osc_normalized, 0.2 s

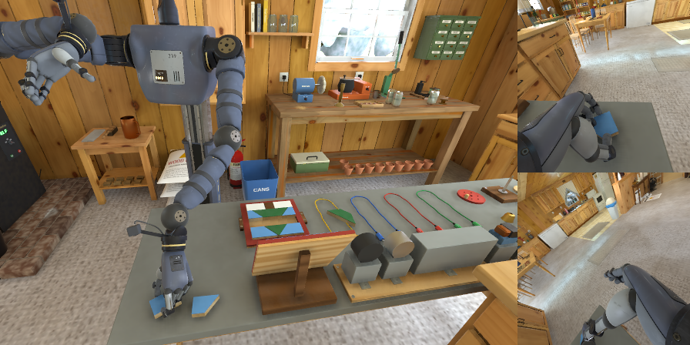R 530 -55 1310, 53 67 -52, 71 -69 -17, 96, tips 15 -12 123, 21 106 124, 4 106 125, -13 107 122, -28 104 102. L 715 173 818, 29 -33 -90, -74 -67 0, 24, tips 17 -20 107, 16 -74 108, 6 -44 69, -10 -41 61, -21 -40 56. Base. Camera 1040 457 1428, -85 -10 -51, -13 99 2

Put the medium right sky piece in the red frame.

[0.000, 0.000, 0.000, 0.000, 0.000, 0.000, -1.00, 0.000, 0.000, 0.000, 0.000, 0.000, 0.000, 0.000, 0.000, 0.000, 0.000, 0.000, 0.000, 0.000, 0.000, 0.000, -0.040, 0.023, 0.124, 0.000, 0.000, -0.007, 0.81, -0.003, 0.022, 0.009, 0.000, -0.017, 0.013, 0.000, 0.000, -0.018, 0.000, 0.000, -0.008, -0.004, 0.001, -0.008, 0.000, 0.000, 0.000]
